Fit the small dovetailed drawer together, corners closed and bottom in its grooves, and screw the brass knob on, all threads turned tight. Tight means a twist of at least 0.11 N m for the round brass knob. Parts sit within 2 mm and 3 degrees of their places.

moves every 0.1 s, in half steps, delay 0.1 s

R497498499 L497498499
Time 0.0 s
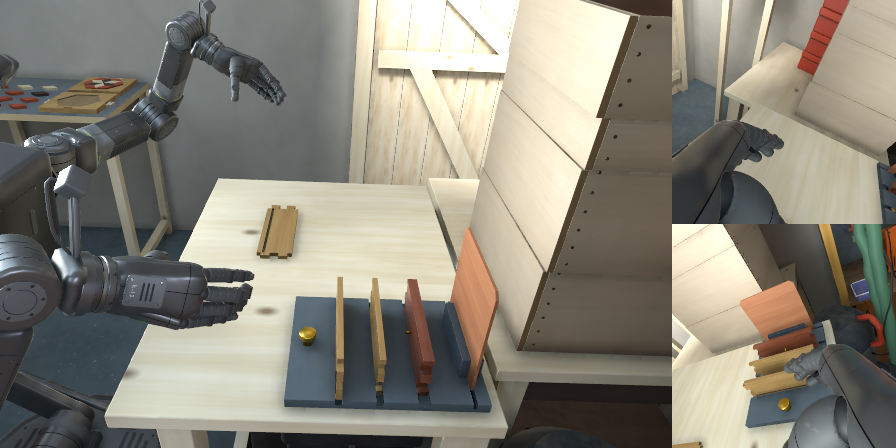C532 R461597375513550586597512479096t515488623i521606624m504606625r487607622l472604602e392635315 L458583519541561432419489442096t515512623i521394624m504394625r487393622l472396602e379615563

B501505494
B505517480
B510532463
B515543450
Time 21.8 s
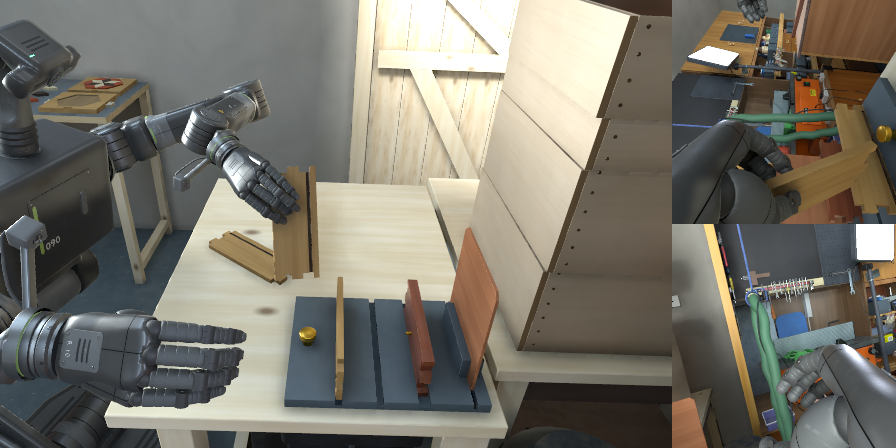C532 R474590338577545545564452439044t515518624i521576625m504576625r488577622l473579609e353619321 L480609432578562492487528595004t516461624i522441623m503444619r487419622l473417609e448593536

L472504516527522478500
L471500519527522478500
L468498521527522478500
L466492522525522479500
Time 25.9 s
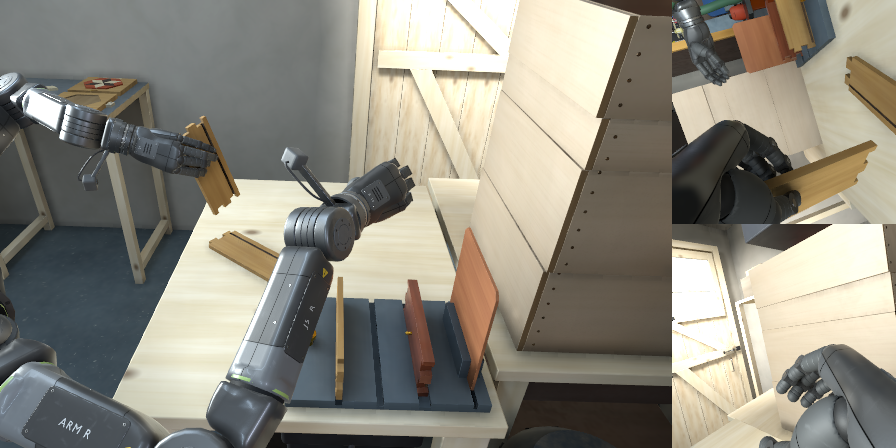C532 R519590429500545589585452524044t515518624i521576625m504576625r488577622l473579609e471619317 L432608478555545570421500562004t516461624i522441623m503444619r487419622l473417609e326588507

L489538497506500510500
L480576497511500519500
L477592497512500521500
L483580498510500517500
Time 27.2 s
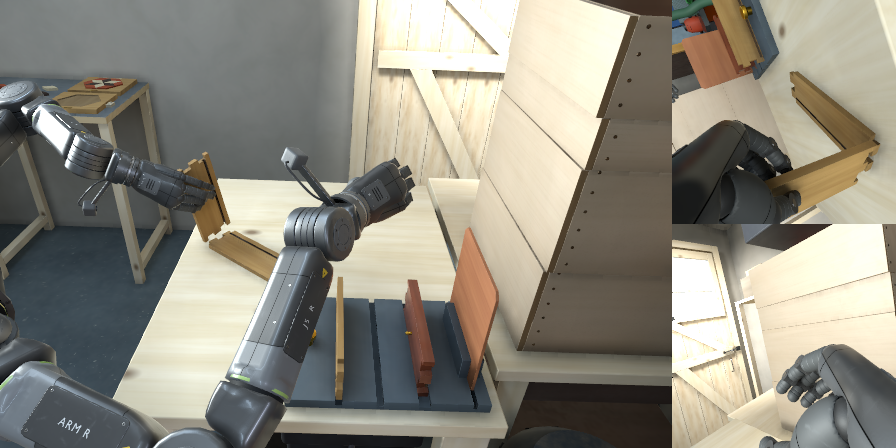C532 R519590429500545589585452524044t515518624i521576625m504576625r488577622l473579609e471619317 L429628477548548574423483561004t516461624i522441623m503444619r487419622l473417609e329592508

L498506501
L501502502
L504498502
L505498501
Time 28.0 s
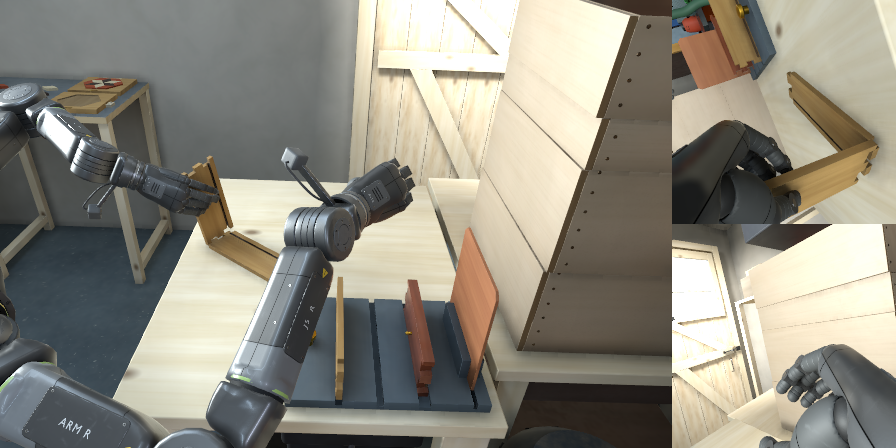C532 R519590429500545589585452524044t515518624i521576625m504576625r488577622l473579609e471619317 L431630478548548573423483561004t516461624i522441623m503444619r487419622l473417609e331593508

L506498515489498509500
L505500513488500507500
L507502512488500507500
L508502514487502510500
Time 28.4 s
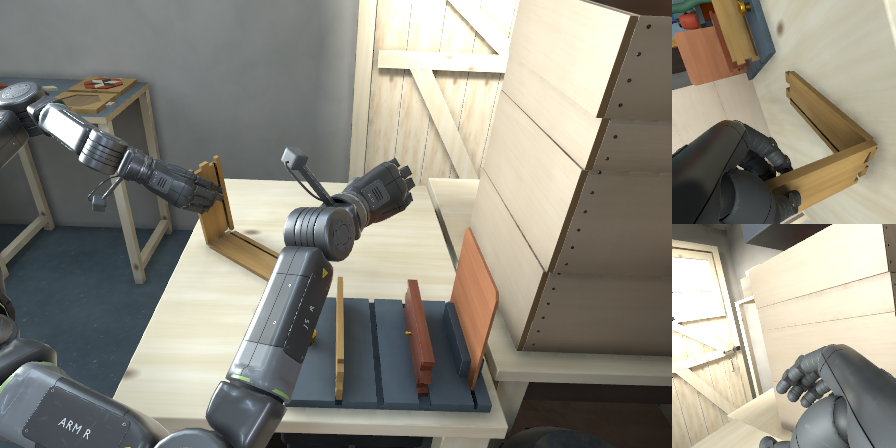C532 R519590429500545589585452524044t515518624i521576625m504576625r488577622l473579609e471619317 L432630480545556570423484562004t516461624i522441623m503444619r487419622l473417609e330592508

L508502514485502511500
L508500514487502510500
L503500510491502505500
L499500503
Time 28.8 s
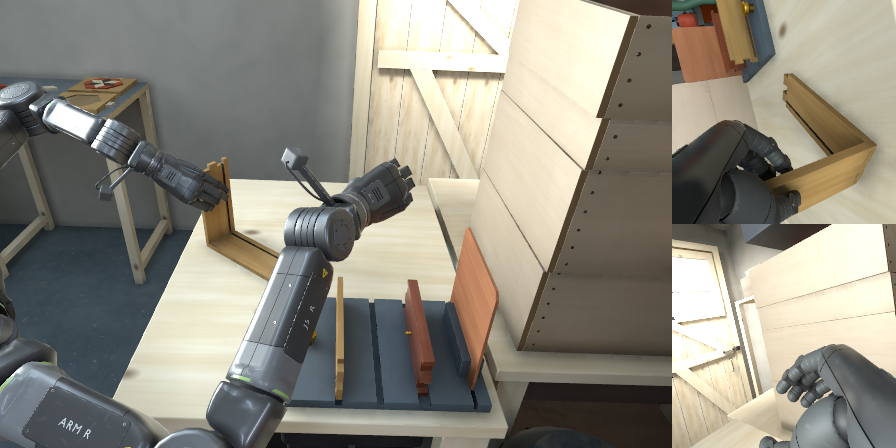C532 R519590429500545589585452524044t515518624i521576625m504576625r488577622l473579609e471619317 L434631483541565564425484564004t516461624i522441623m503444619r487419622l473417609e330592508

hold
hold
hold
R512522472494504510500 Lt502484494i499507497m501505497
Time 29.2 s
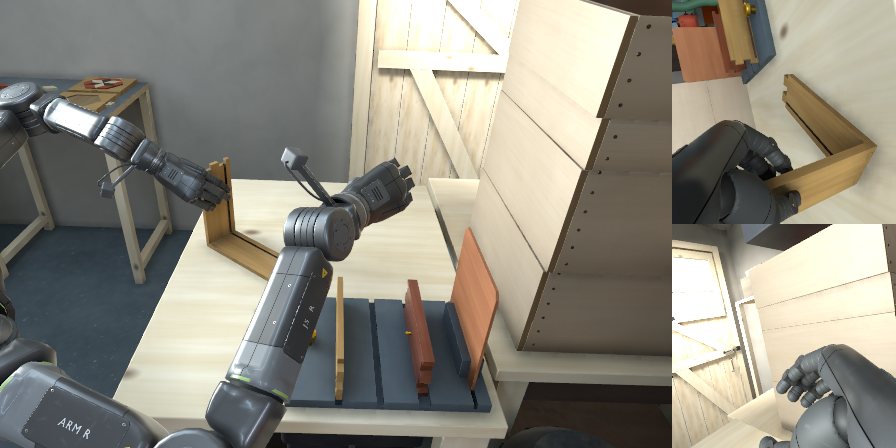C532 R518590429500545589585452524044t515518624i521576625m504576625r488577622l473579609e471619317 L434632483542566563426485565004t516461624i522441623m503444619r487419622l473417609e330593508

R528546445489506520500 Lt501500500i500501500m500501500
R538558425483510526500 L496498498t500501500i500499500m500499500r500499500l500499500
R536556426481510527500 Lt500501500i500498500m500498500r500498500l500498500
R536554426481512527500 L495496499t500501499i500498500m500497500r500497500l500497500
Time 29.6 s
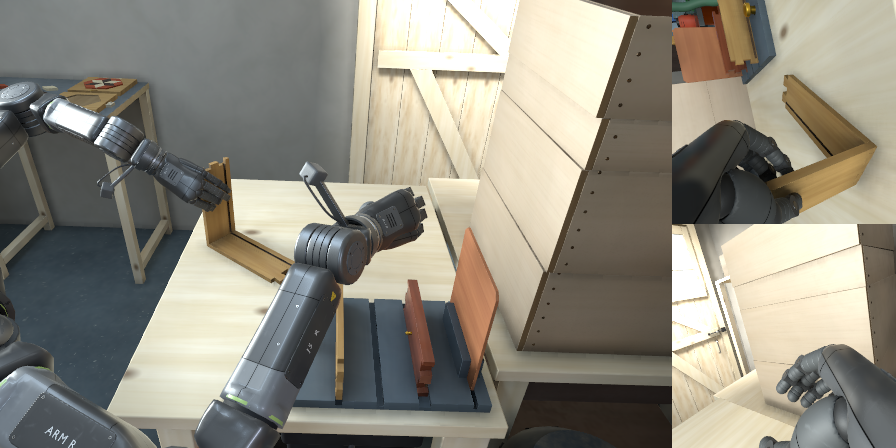C532 R524599418498552585591466523044t515518624i521576625m504576625r488577622l473579609e468618311 L434632483541566563426485565008t516464624i522440623m503443619r487419622l472416609e330593508

R535550425482512524500 L494494497t500502499i500497500m500497500r500496500l501499500
R535546420482514522500 L484484484t500513500i500490502m500489503r500492500l500494499e499484494
R535546420481514520500 L472476467t499513501i500489502m500488505r500495500l500495499
R535546420482514517500 L463466455498500501500r500498500l500497500
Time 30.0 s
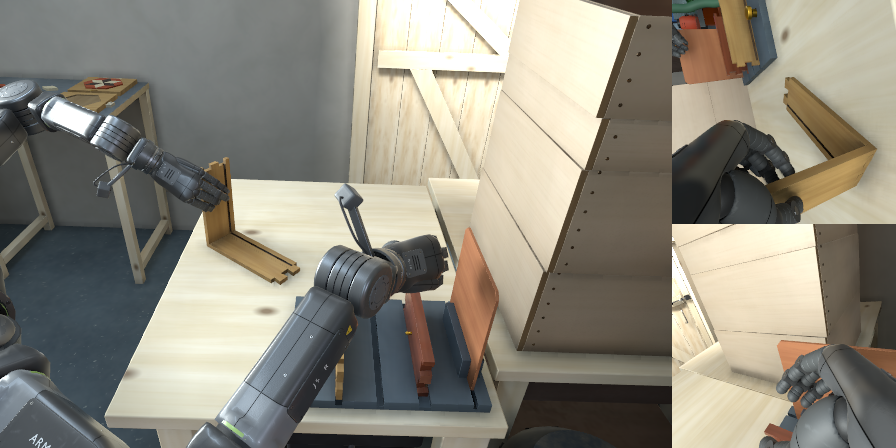C532 R532610403496561579597485517044t515518624i521576625m504576625r488577622l473579609e465617305 L433630481541566563426485565022t516471624i522433624m503435621r487412622l473411609e330592508

R536550422482516517500 L459462452495498499500i499497501m501496503r500503500l500501500
R535558432483520514500 L455458454484494496500t500502500r500504500l500503501
R531566450484522512500 L453456458473490490500m501499501r500505500l500503500
R518568492488516507500 L455456473467488487500t500501500r500504500l500504500
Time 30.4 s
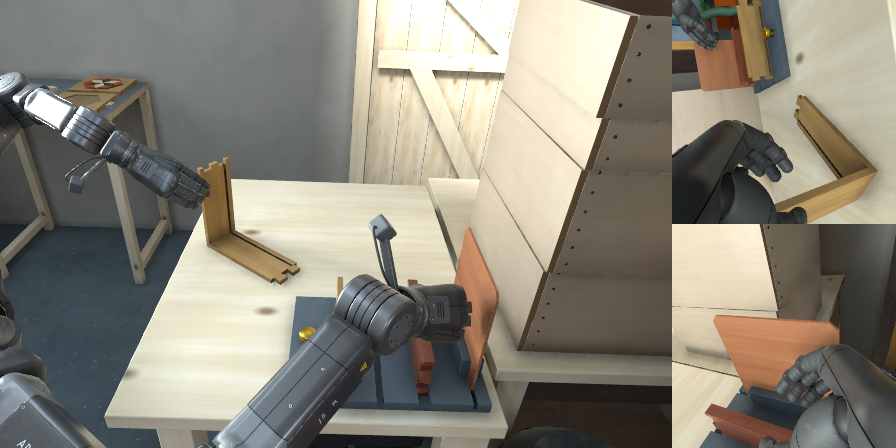C532 R540622388497570571600497506044t515518624i521576625m504576625r488577622l473579609e462616301 L425623471541570559424491564035t515478624i521428625m504429625r487414622l473412609e327587507

R507562528493510504500 L459460489465488488500r500504500l499502500
R499540535 L464466505465486488500r500504500l500503500e440510504
L468472516467486487500r500505500l500504500
L468472525468486484500r500505500l500504500
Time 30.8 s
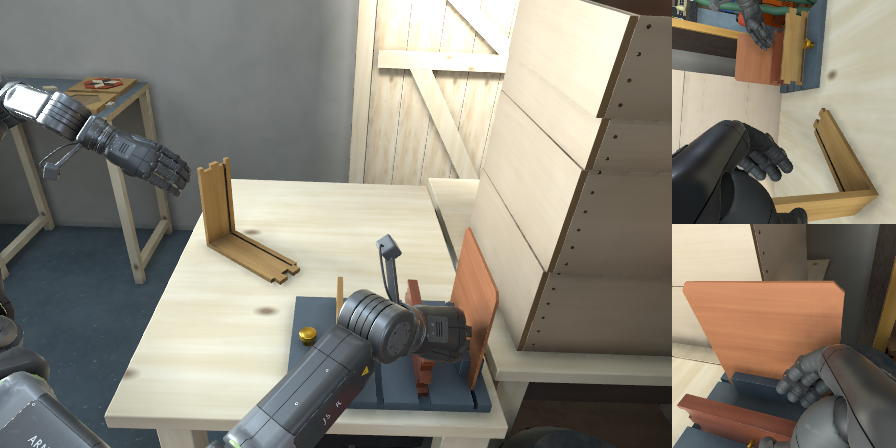C532 R542633391499573568600500500044t515518624i521576625m504576625r488577622l473579609e464618303 L417616469544578545418513557036t515478624i521428625m504428625r487419622l472416609e316589508

R496494498 L469474534468488484500r500505500l500505500
L471480542466488485500r500504500l500505500
L473482550466486485500r500504500l500505500
R498498501 L474484556468486484500
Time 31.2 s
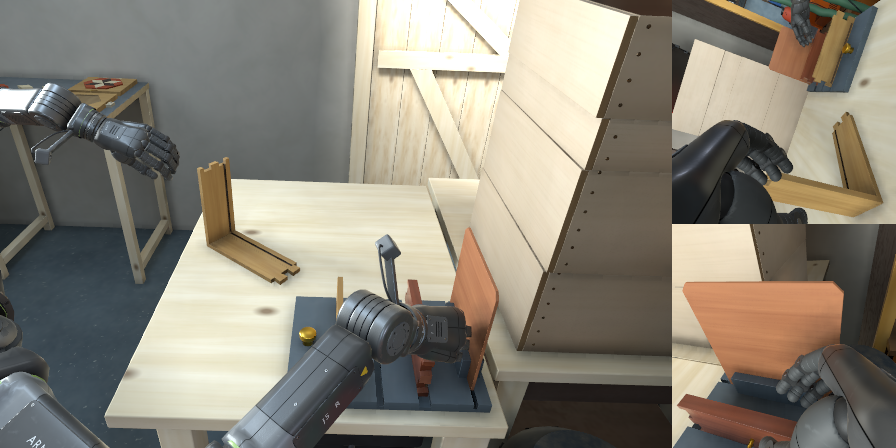C532 R542633391500573569600500500044t515518624i521576625m504576625r488577622l473579609e463618303 L412612475549582531417533544036t515478624i521428625m504428625r487425622l472422609e303595508

L475484558468486484500l500502500
L475486560468486484500
L476486562470486483500
L475486565470486483500
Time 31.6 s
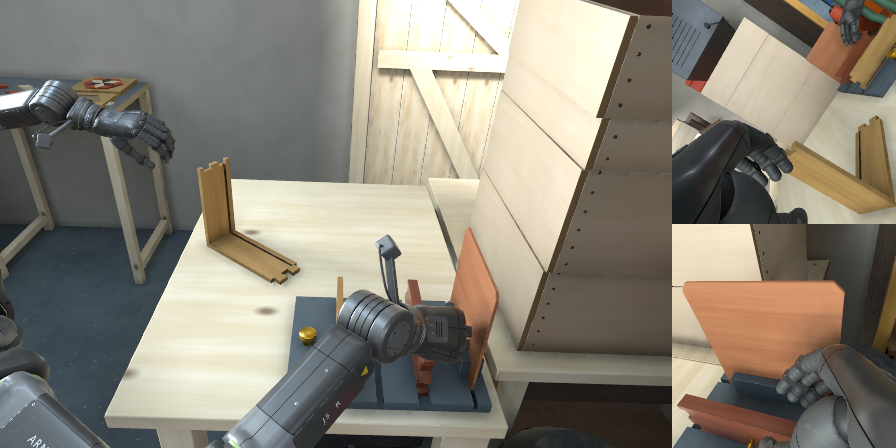C532 R542633391500573568600500500044t515518624i521576625m504576625r488577622l473579609e464618303 L408609486556581518418551526036t515478624i521428625m504428625r487427622l472425609e290603506

L475488565470488483500
L472486564470486483500
L471484558471486482500
L479488535480492489500
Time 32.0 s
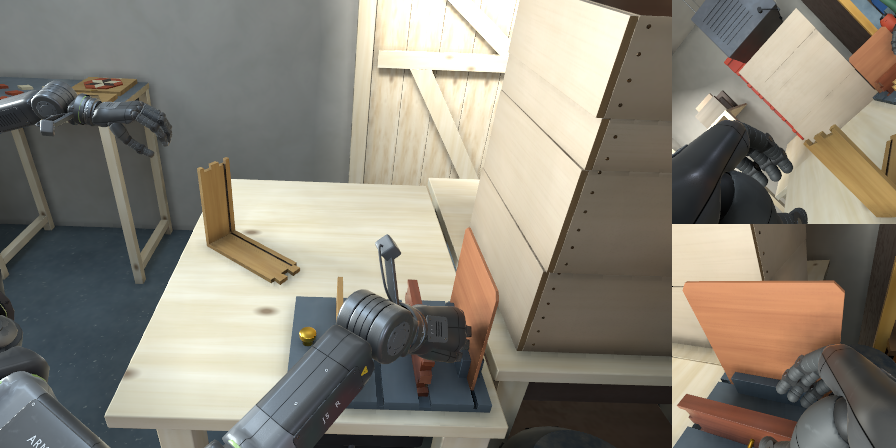C532 R542633391500573568600500500044t515518624i521576625m504576625r488577622l473579609e464618303 L403606499564577507423564506036t515478624i521428625m504428625r487427622l472425609e281608502

L490494515
hold
hold
L499498498
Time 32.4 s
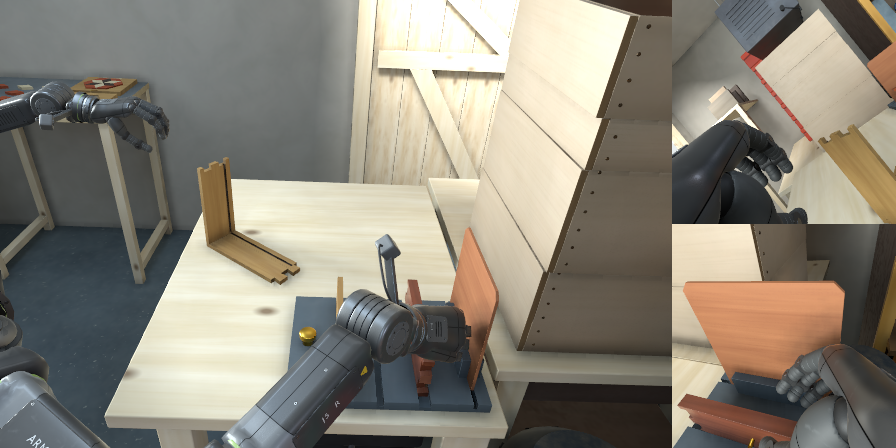C532 R542633391500573568600500500044t515518624i521576625m504576625r488577622l473579609e464618303 L401605502567575503425567501036t515478624i521428625m504428625r487427622l472425609e277610500

hold
hold
L501498497
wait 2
L497500499
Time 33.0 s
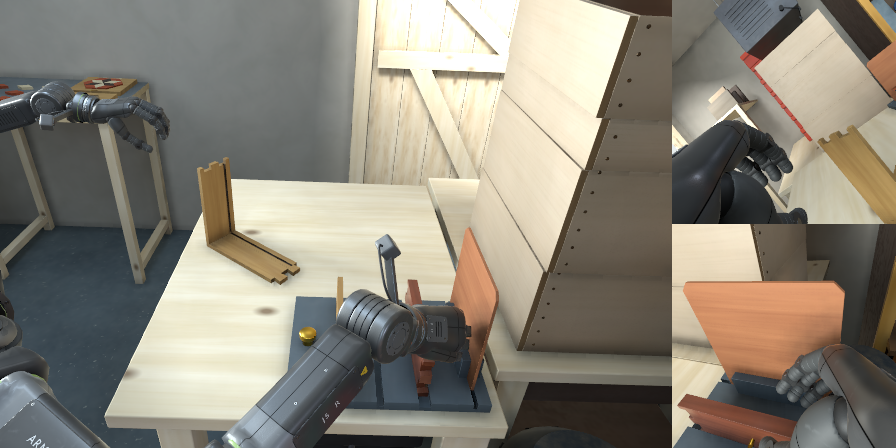C532 R542633391500573568600500500044t515518624i521576625m504576625r488577622l473579609e464618303 L402605501566575503425566501036t515478624i521428625m504428625r487427622l472425609e278609501

hold
hold
R496516509 L497498499
R496534521
R496540525
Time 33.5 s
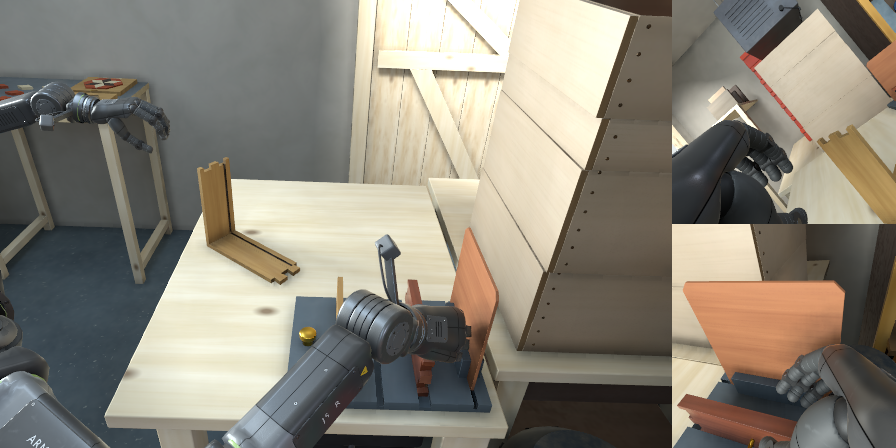C532 R542633391500573569600500500044t515518624i521576625m504576625r488577622l473579609e464619303 L402605501567575503425567501036t515478624i521428625m504428625r487427622l472425609e278609501

R498530524e505504509
R499524523499502498500e506504510
R498520522e506504510
R496514514
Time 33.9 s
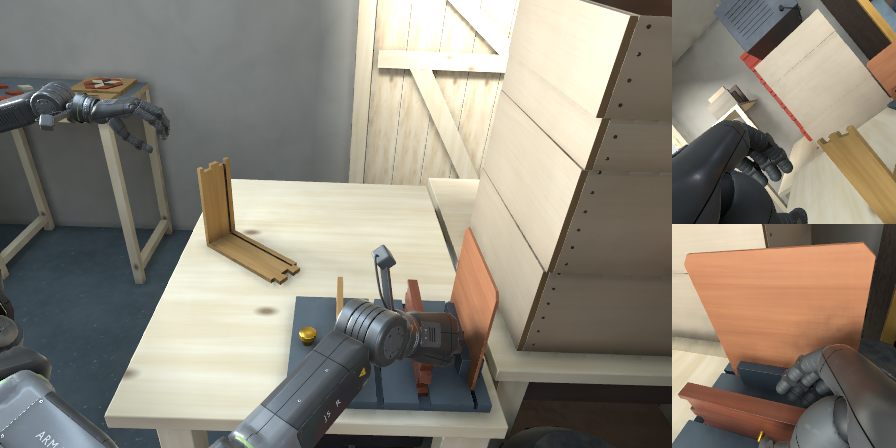C532 R542641396500573568600500500044t515518624i521576625m504576625r488577622l473579609e465620305 L402605501566575503425567501036t515478624i521428625m504428625r487427622l472425609e278609500

hold
hold
hold
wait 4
Rt500514500i501493501m500492501r500504500l500504500
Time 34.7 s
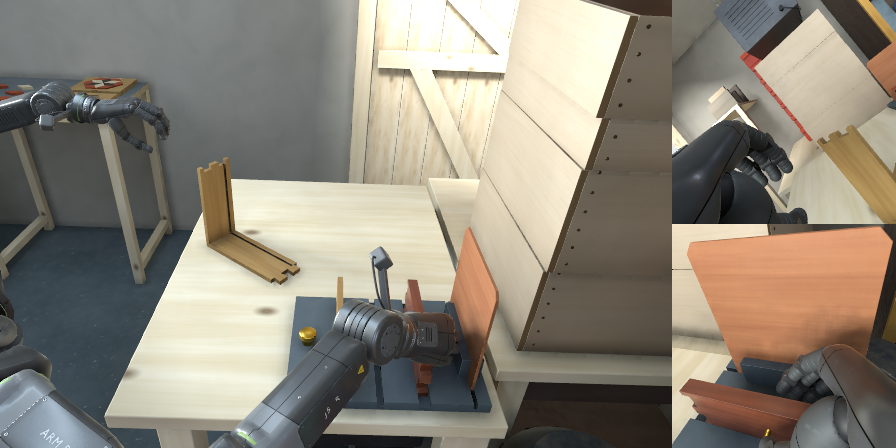C532 R541643398501573568600499500044t515518624i521576625m504576625r488577622l473579609e465620306 L402605501566575503425566501036t515478624i521428625m504428625r487427622l472425609e278609500

Rt500521499i501485497m500486495
Rt501525496i501485497m500486495r500503500
Rt503525493i500486496m500486494
Rt504528489i499486495m501487493
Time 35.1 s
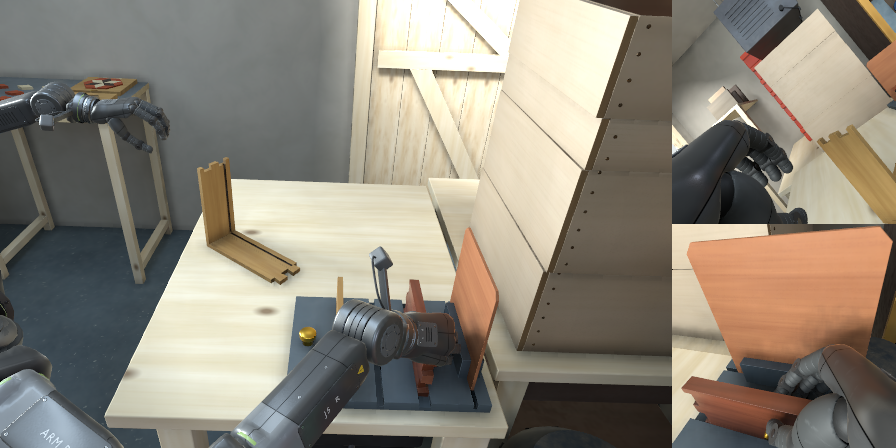C532 R541643398501573568600499500014t515535624i522564624m504564622r488581622l473583609e465620306 L402605501566575503425566501036t515478624i521428625m504428625r487427622l472425609e278609500

Rt504529488
Rt503529488
R499496498500500500500t502530487
Rm500487494
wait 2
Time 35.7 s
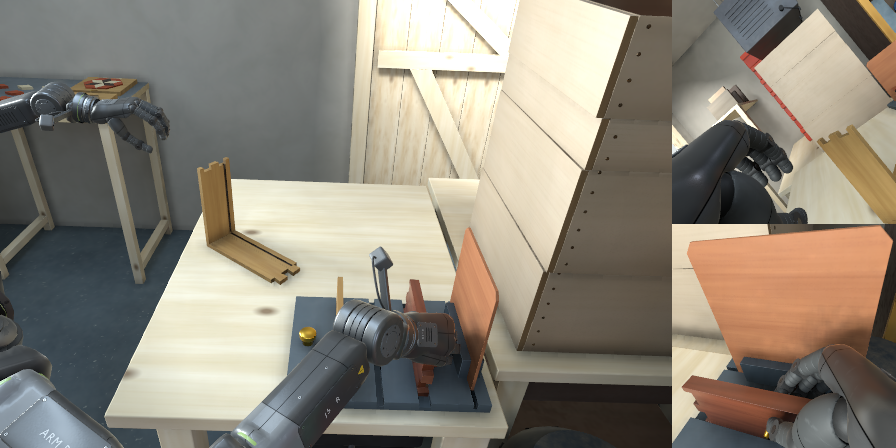C532 R541643398500573568600500500012t515537624i522564624m505564622r488581622l473583609e465620306 L402605501566575503425567501036t515478624i521428625m504428625r487427622l472425609e278609500

hold
R498470501499498498500
R497442502497496495500
R485430511494490485500
R472440520491482475500
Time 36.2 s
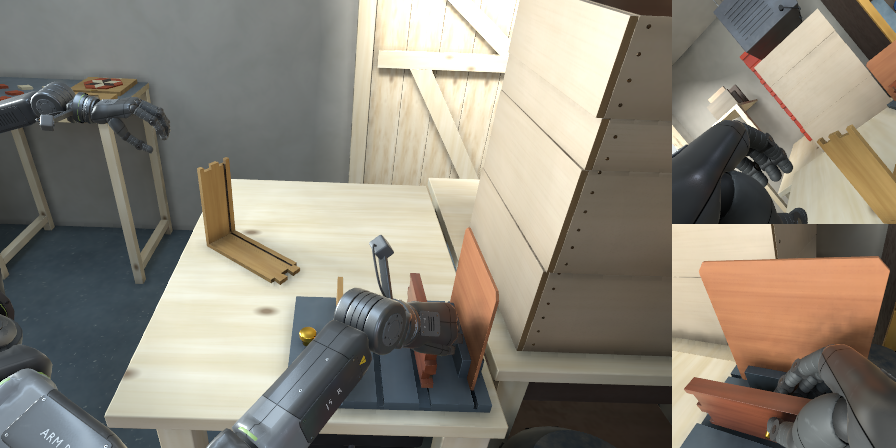C532 R541636398501574567600498502012t515537624i522564624m504563621r488581622l473583609e466620307 L402605501566575503425566501036t515478624i521428625m504428625r487427622l472425609e278609500

R459450533489478469500
R454456536489476469500
R448462539489476469500
R447464540489476469500
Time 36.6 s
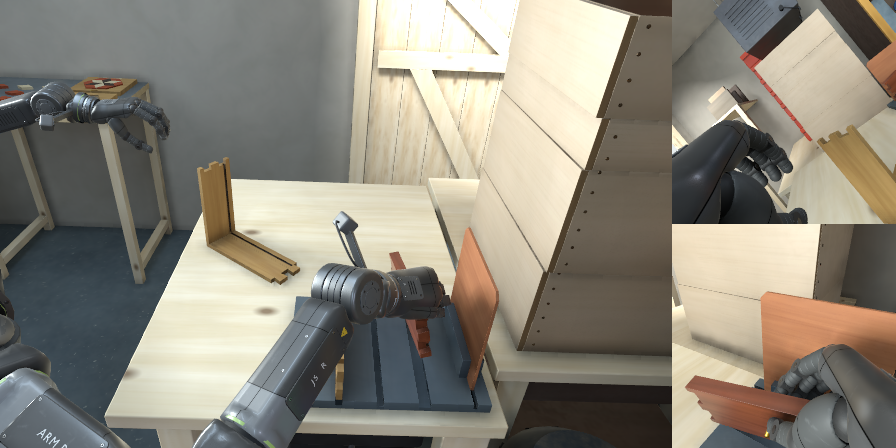C532 R534627405506578562596479518012t515537624i522564624m504563621r488581622l473583609e466619307 L402605501566575503425566501036t515478624i521428625m504428625r487427622l472425609e278609500

R445468541488476470500
R447472540488476470500
R447474540489476469500
R446476538489476469500
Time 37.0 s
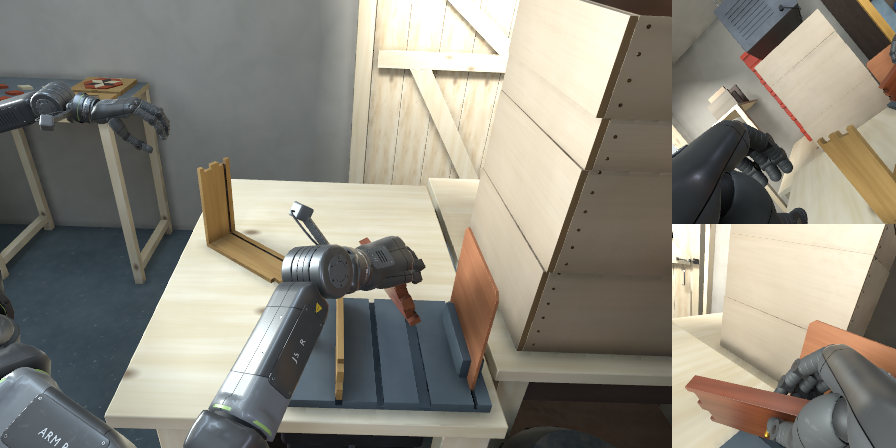C532 R524622412513581556585462535012t515537624i522564624m504563621r488581622l473583609e466618308 L402605501566575503425566501036t515478624i521428625m504428625r487427622l472425609e278609500

R447476537489476469500
R448478534488474470500
R450480533488474470500e505492509
R451482530489476472500
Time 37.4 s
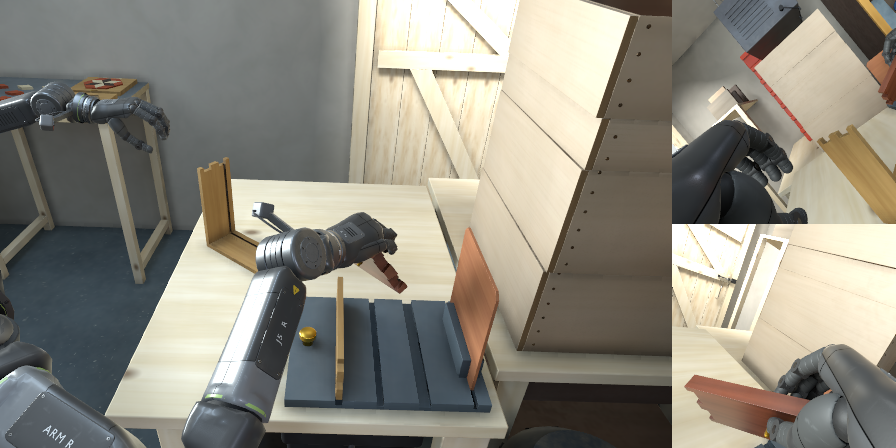C532 R514618420521582553568449552012t515537624i522564624m504563621r488581622l473583609e467619310 L402605501566575503425566501036t515478624i521428625m504428625r487427622l472425609e278609500

R451484530489476469500
R451486530489474469500
R453486527489474469500
R455486526489474472500
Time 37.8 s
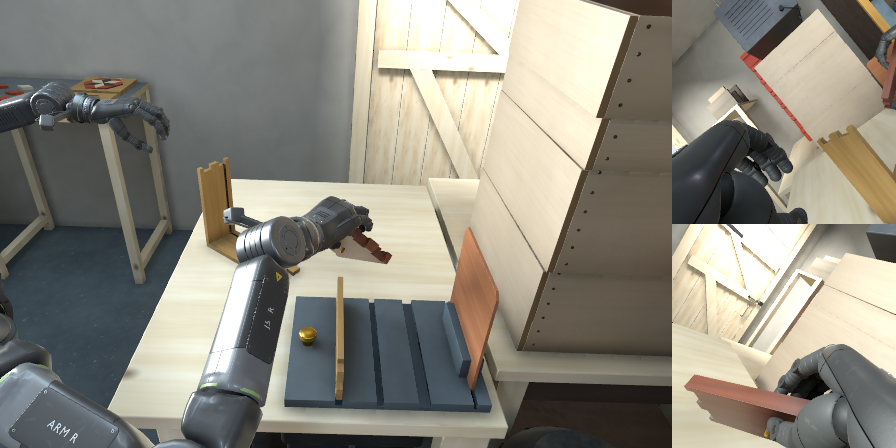C532 R505615426530581551546442567012t515537624i522564624m504563621r488581622l473583609e469618312 L402605501566575503425566501036t515478624i521428625m504428625r487427622l472425609e278609500

R457486525489476472500
R457488525489476469500
R457490522489474469500
R458492519489474469500
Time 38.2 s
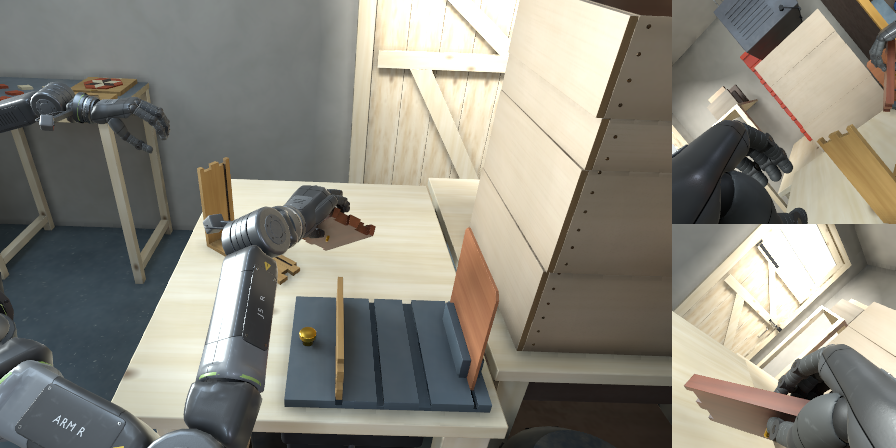C532 R497613431538578550522440577012t515537624i522564624m504563621r488581622l473583609e470617314 L402605501566575503425566501036t515478624i521428625m504428625r487427622l472425609e278609500

R460492518490474471500
R462492517490476471500
R463494516489476472500
R465494515489476472500
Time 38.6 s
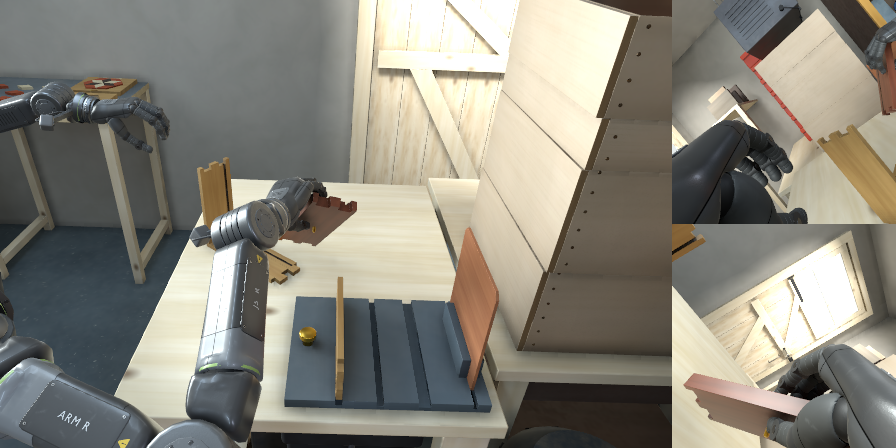C532 R489612435544573551496445583012t515537624i522564624m504563621r488581622l473583609e471617317 L402605501566575503425567501036t515478624i521428625m504428625r487427622l472425609e278609500

R467496514489474469500
R467498512489474469500
R469500511489474469500
R471498510490474471500
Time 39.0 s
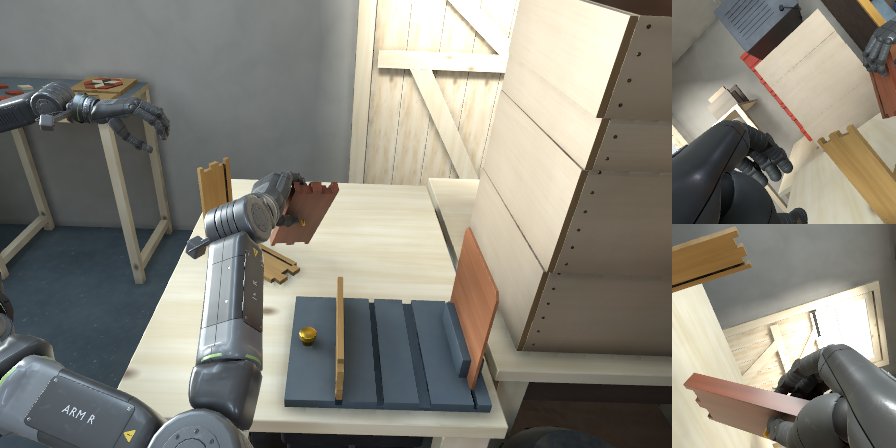C532 R483612438550568554470455584012t515537624i522564624m504563621r488581622l473583609e472616319 L402605502566575503425567501036t515478624i521428625m504428625r487427622l472425609e278609500

R471500510490474471500e504492507
R472504507490474471500e502488508
R475506505490474471500
R477506504489474469500
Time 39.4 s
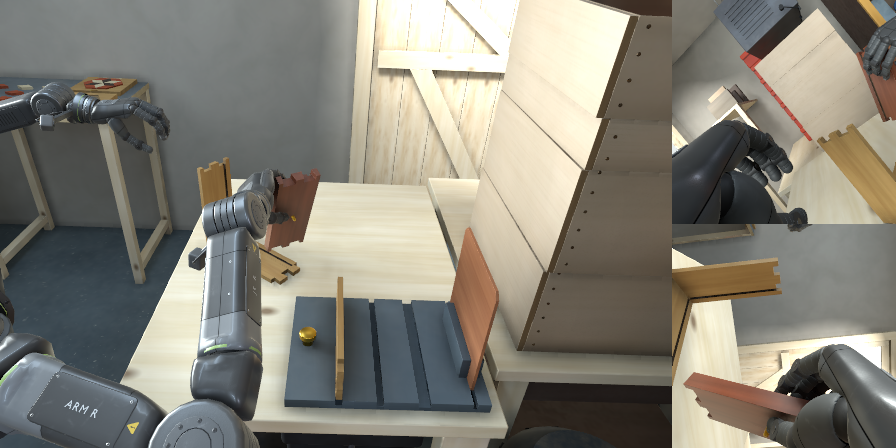C532 R478613441553562558448469580012t515537624i522564624m504563621r488581622l473583609e473615321 L402605502566575503425566501036t515478624i521428625m504428625r487427622l472425609e278610501

R479510503489474469500
R481512504490474471500
R485516502492474470500
R488524500492476470500
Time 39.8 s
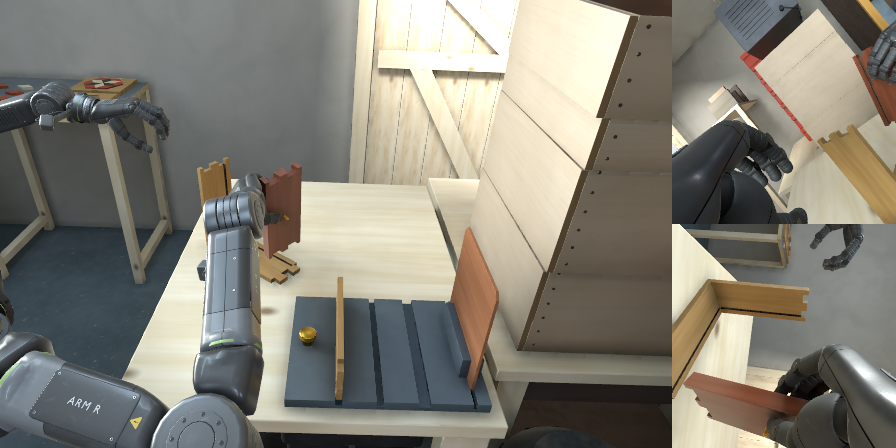C532 R474615442554555564430487570012t515537624i522564624m504563621r488581622l473583609e473614322 L402605502567575503425567501036t515478624i521428625m504428625r487427622l472425609e278609500

R492540498494482478500
R496554498496490489500
R499540498497496495500
hold
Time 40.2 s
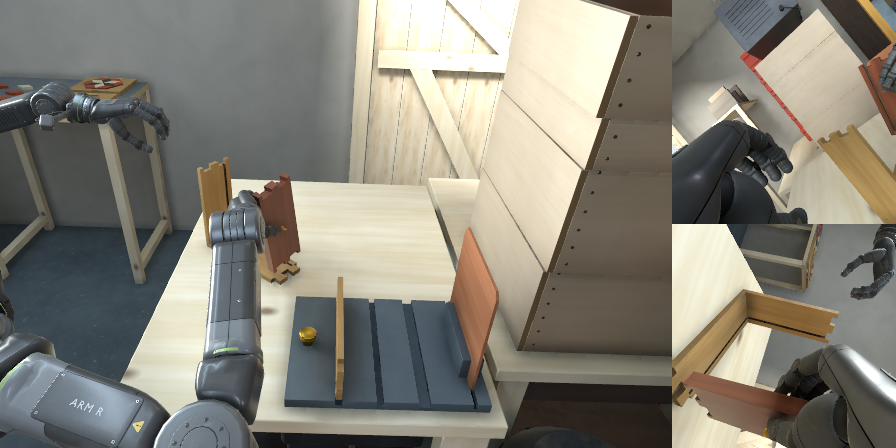C532 R473624442554550568422500562012t515537624i522564624m504563621r488581622l473583609e473617322 L402605501566575503425567501036t515478624i521428625m504428625r487427622l472425609e278609500

hold
R498496497
hold
R498502497502500499500
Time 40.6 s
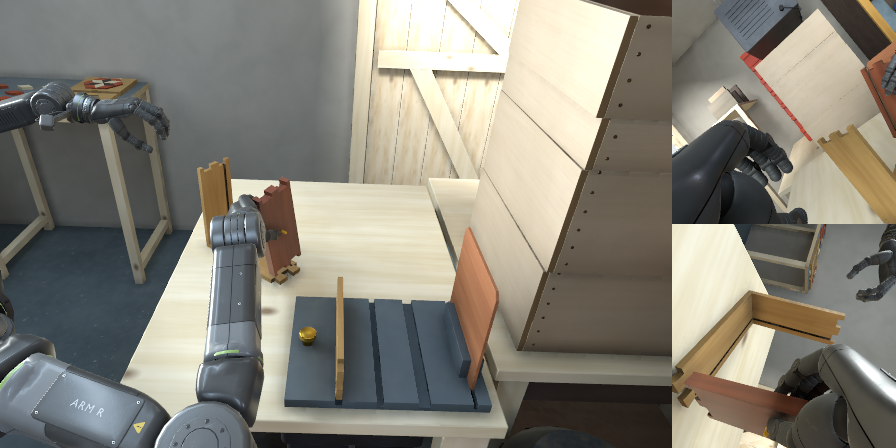C532 R473625442554550568422500562012t515537624i522564624m504563621r488581622l473583609e473617322 L402605502567575503425567501036t515478624i521428625m504428625r487427622l472425609e278609500

R496510498502500496500
R496518498501502495500
R495520496499502494500
R495518496
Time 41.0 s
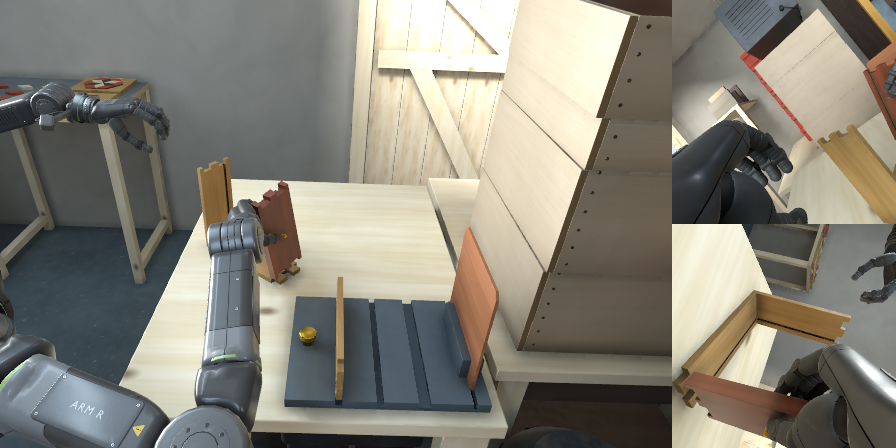C532 R473627442556549568422502563012t515537624i522564624m504563621r488581622l473583609e473618321 L402605501566575503425567501036t515478624i521428625m504428625r487427622l472425609e278609500

R498514497501500497500
R500508500
hold
R499498503
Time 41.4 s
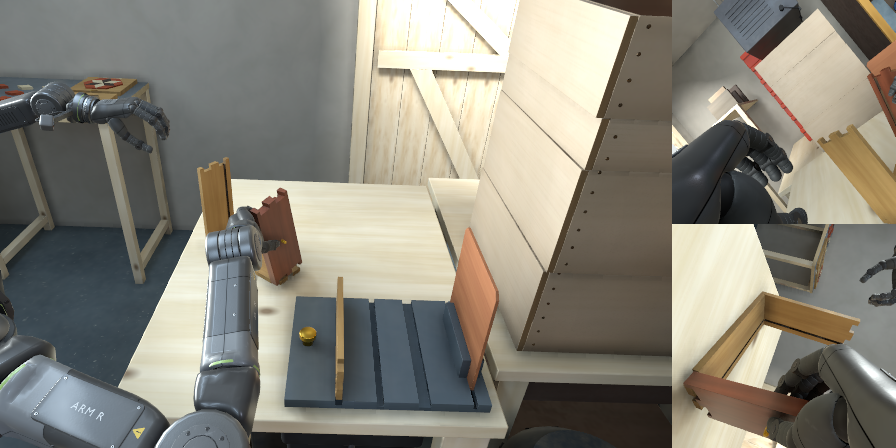C532 R473630442556548567422503563012t515537624i522564624m504563621r488581622l473583609e472619320 L402605501567575503425567501036t515478624i521428625m504428625r487427622l472425609e278609500

R499498505
R498498508
R499496505
R501496506497500502500
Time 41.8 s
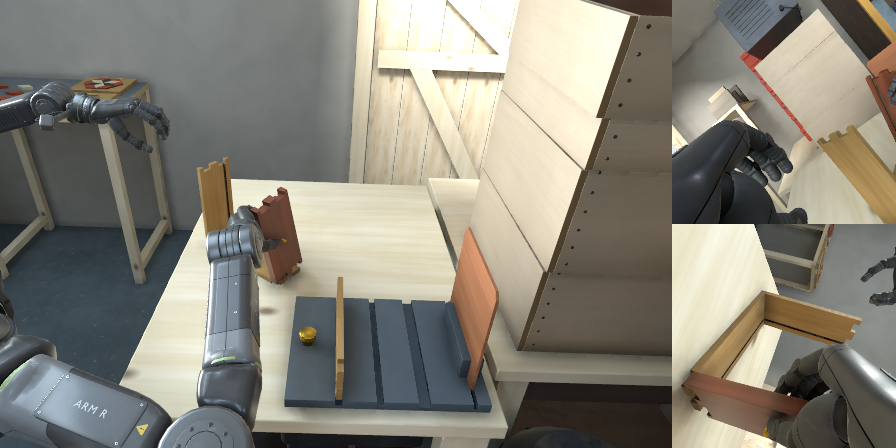C532 R473631444556548567422503563012t515537624i522564624m504564621r488581622l473583609e473620322 L402605502567575503425567501036t515478624i521428625m504428625r487427622l472425609e278609500

R505494509491500505500
R507496512491500508500
R509498511489500509500
R509500508489500509500e507488524
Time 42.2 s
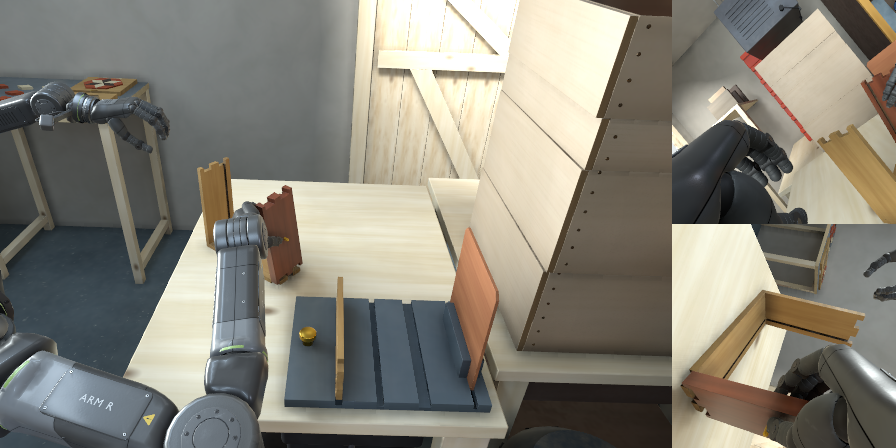C532 R474631446554554565422504563012t515537624i522564623m505564622r488581622l473583609e474619325 L402605502567575503425567501036t515478624i521428625m504428625r487427622l472425609e278609500

R510498510489500509500
R510500510487498510500
R510500513487498510500
R508500509491498508500
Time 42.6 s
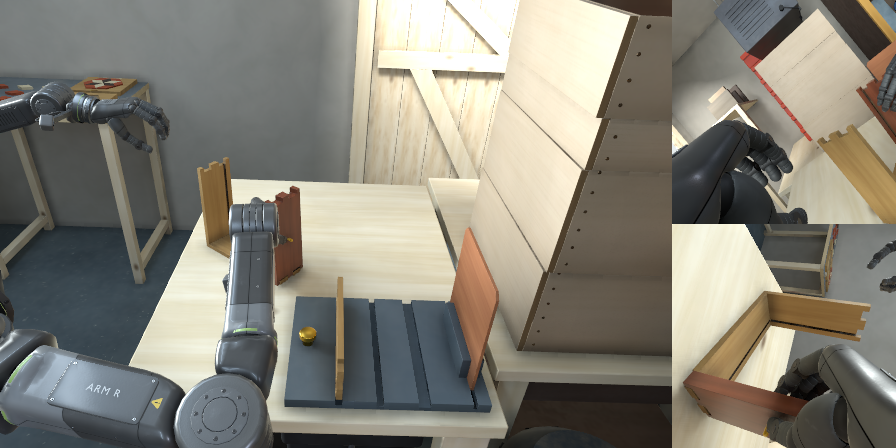C532 R476632448550563560421504562012t515537624i522564623m505563622r488581622l473583609e475617331 L402605501567575503425567501036t515478624i521428625m504428625r487427622l472425609e278609500

R503498505
R500498500
R499498498500500500500
hold
hold
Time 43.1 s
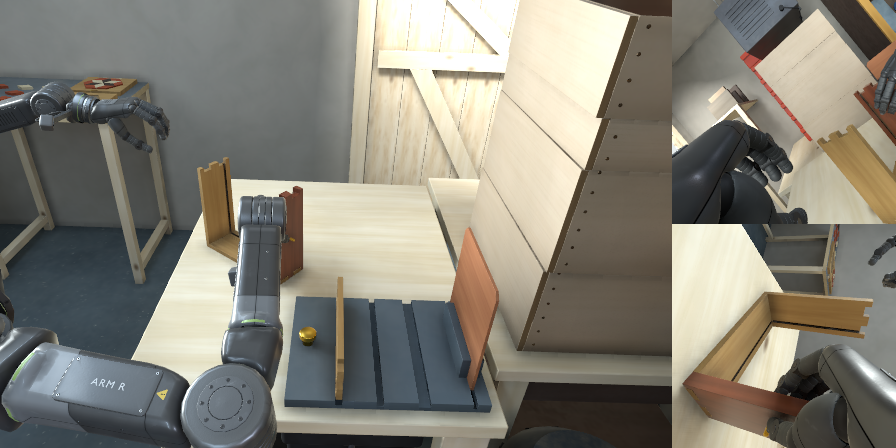C532 R477632449548566558421504561012t515537624i522564623m505564622r488581622l473583609e476617334 L402605501567575503425567501036t515478624i521428625m504428625r487427622l472425609e278609500

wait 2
R498498497t502515495i499493498m500493497
Rt501500500i500499500m500499500
R498498497t500499500i500501500m500501500r500501500l500501500
R497498495t500499500i500502500m500502500r500502500l500502500
Rt500499499i500502500m500502500r500503500l500503500
R496494493t500499499i500503500m500503500r500504500l500503500
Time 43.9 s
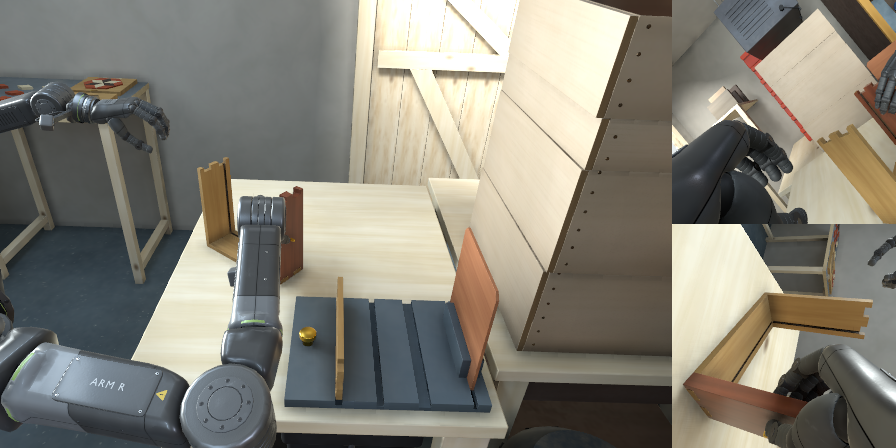C532 R477632449548566558421504561017t515534625i522566624m504565622r487582622l473584609e476617334 L402605502567575503425567501036t515478624i521428625m504428625r487427622l472425609e278609500

R484484479t500487500i500510501m500510502r500508500l500508499
R472472463t500485500i499512501m500512502r500508500
R463464447499502503500t500487500i499509501m500509502r500504500l500504499
R464458440499504507500i499503501m500503502r500499500l500499500
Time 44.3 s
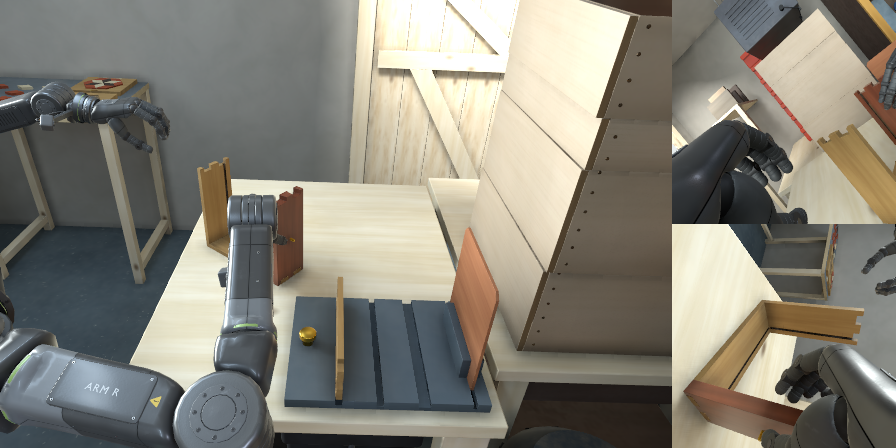C532 R473629444548566558421504561040t515522624i522576625m504576624r487590622l472592608e475616331 L402605502567575503425567501036t515478624i521428625m504428625r487427622l472425609e278609500

R479448427501510518500i499499500m500499501r500497500l500497501
R501444417501516527500r500496500l500497501
R527446411501520534500i500499500r500496500l500496501
R547452416502520536500r500495500l500498500
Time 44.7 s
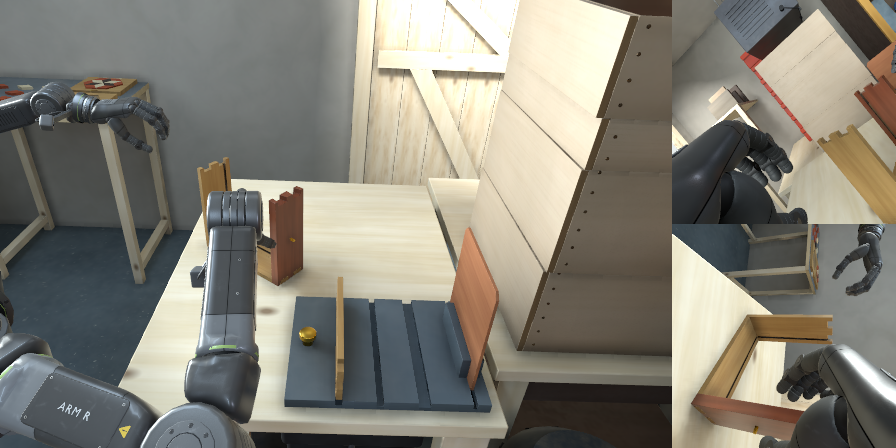C532 R470619429543572555426493567044t515518624i521576625m504576625r487587622l472589609e472613319 L402605502567575503425567501036t515478624i521428625m504428625r487427622l472425609e278609500

R562460423504522535500r500495500l500497500e470494439
R566466430504522535500r500495500l500496500e473490453
R570472433503524533500r500496500l500494500
R572476436503524533500r500496500l500495500
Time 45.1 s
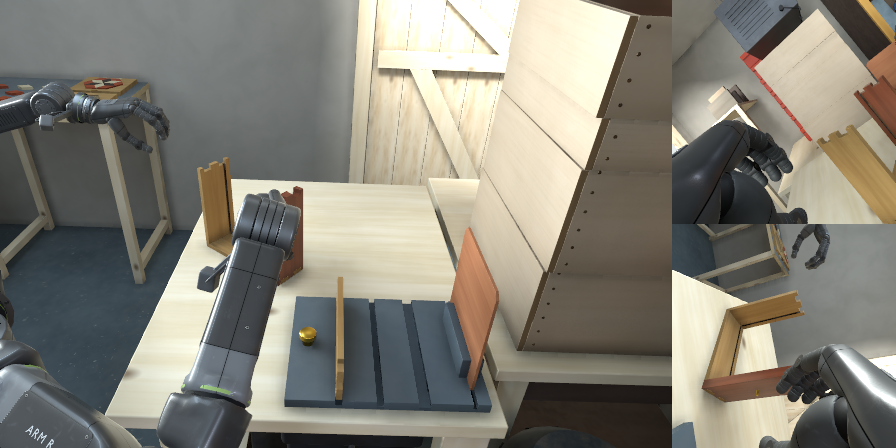C532 R482612414532580551441475577044t515518624i521577625m504576625r488581622l472584609e466612307 L402605501567575503425567501036t515478624i521428625m504428625r487427622l472425609e278610500

R573482438504524532500r500496500l500496500
R572482441504524532500
R571486443504524532500
R569490447506524531500
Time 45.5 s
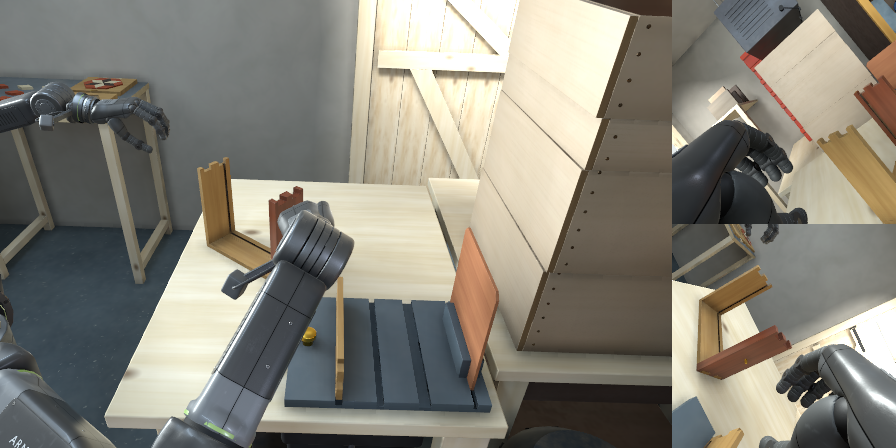C532 R496609401522585549462462584044t515518624i521577625m504576625r488577622l472579609e462612301 L402605501567575503425567501036t515478624i521428625m504428625r487427622l472425609e278609500

R567492448508526530500
R565494449508526530500
R563496453506526531500
R564498454508526530500
